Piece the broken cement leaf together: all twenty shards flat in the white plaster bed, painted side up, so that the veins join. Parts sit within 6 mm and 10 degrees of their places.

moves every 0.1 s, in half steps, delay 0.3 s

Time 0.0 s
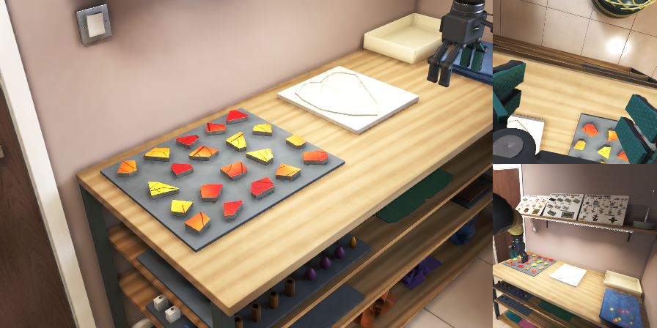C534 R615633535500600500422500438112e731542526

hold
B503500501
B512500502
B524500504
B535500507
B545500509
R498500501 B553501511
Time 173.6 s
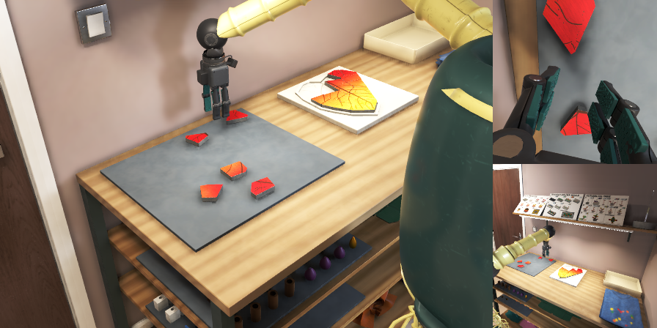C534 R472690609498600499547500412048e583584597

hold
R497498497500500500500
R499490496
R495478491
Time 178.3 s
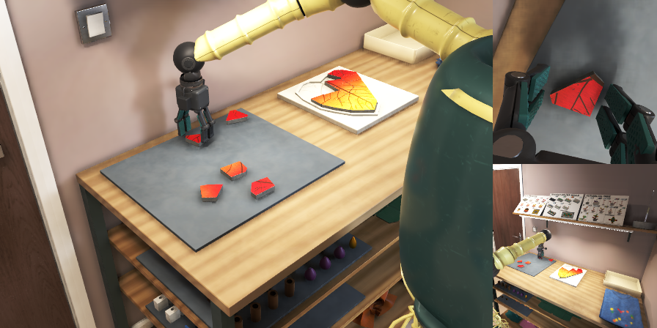C534 R457701594499600498585500447070e569596592

hold
hold
hold
hold
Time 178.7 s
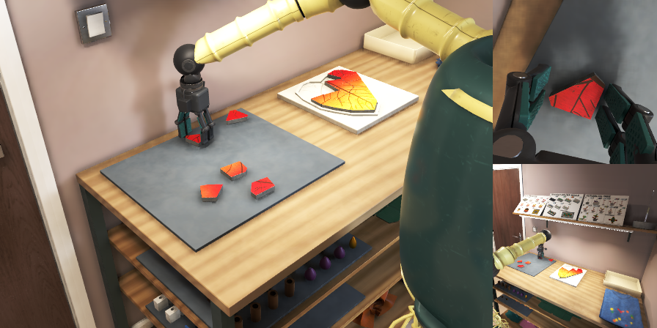C534 R457702594499600498585500447068e568597592

hold
hold
hold
R501498502
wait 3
R501482497e505494503
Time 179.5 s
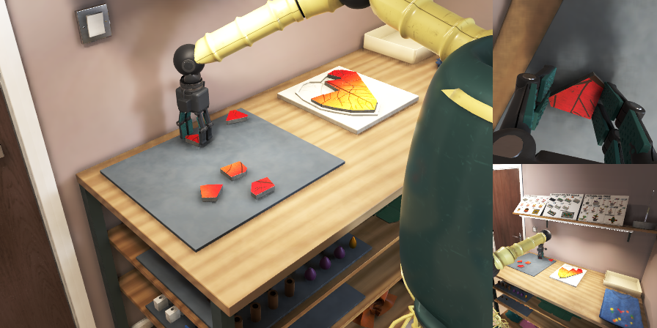C534 R457702594499600498585500447057e569597592

R504464501500502500500e510486505
R519448513500508500500
R536446529500518500500
R556458547500536500500
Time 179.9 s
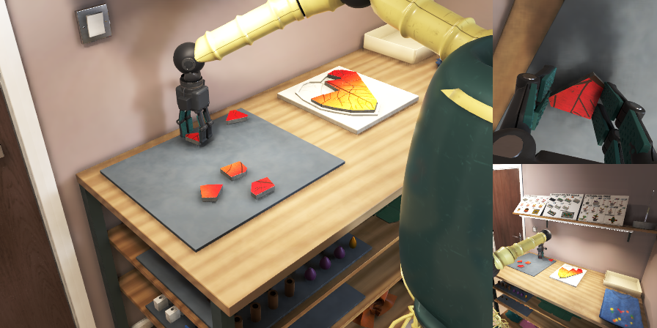C534 R457700595499600498585500447057e569597592

R572474557499554498500e563464527
R580486563499564498500e568470529
R581494565500568500500e566470526
R581496565500568500500e563470520
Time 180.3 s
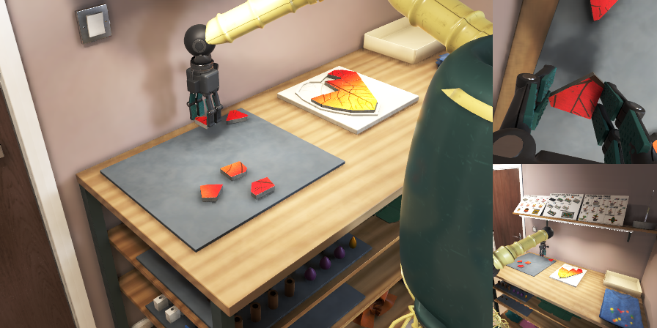C534 R467690602499600499572500431057e577588595

R583498565499568498500e560472517
R583498565499568498500e559476515
R581498565500568500500e557476514
R580500563500568500500e556478512
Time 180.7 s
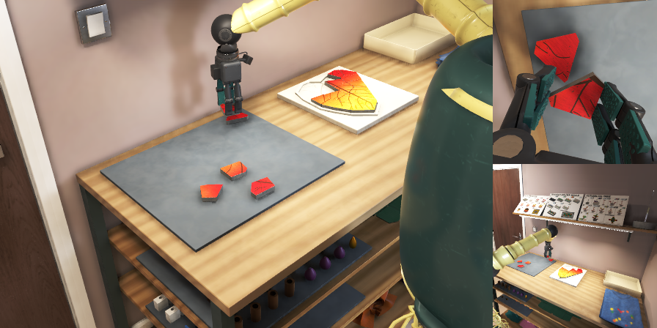C534 R484689616499600499529500404057e592582600

R580498563499570498500e553478509
R580500563499570498500e550482507
R581498565501568497500e550480506
R580498563500568500500
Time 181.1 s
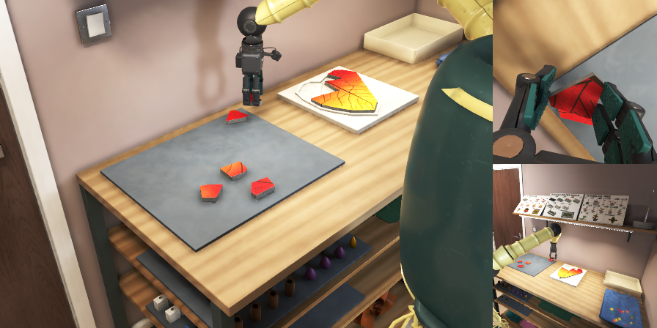C534 R502689631498600499477499403057e605576604

R580498563500568500500
R583498565499568498500e542486502
R581498565501568497500e540488502
R580498563502570499500e539490503
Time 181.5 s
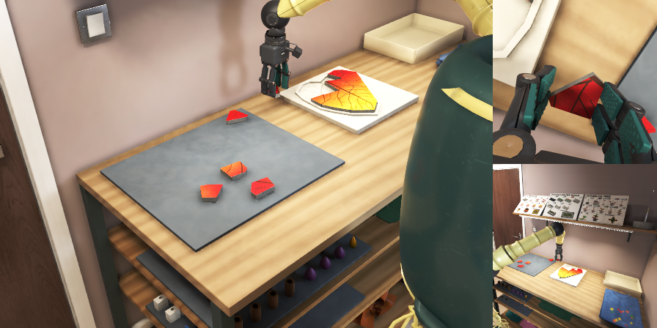C534 R520689645498600500432499427057e616572605

R580498563500570500500e536490501
R580500563500568500500e532494503
R581500565500568500500e530494501
R580500563501568497500e526498502
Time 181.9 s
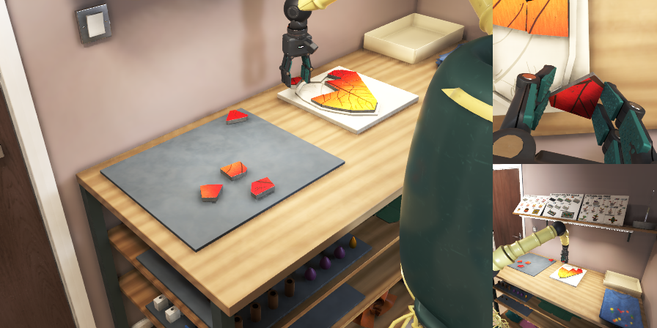C534 R535689657499600500406499465057e626570606

R580502561501568497500
R572508557502560499500
R561512550500550500500
R542516533500532500500
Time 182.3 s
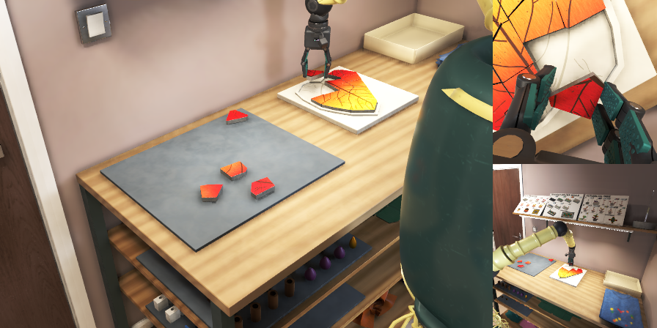C534 R555689673499600500403499523057e633569606

R522520518502514499500
R508514506502504499500
hold
hold
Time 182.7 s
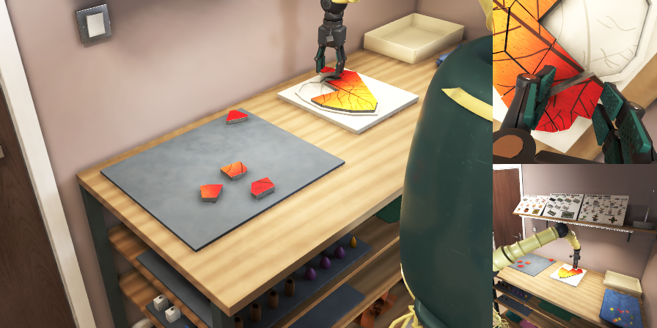C534 R566692682499600500414499551057e636570607

hold
hold
hold
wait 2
R499500498
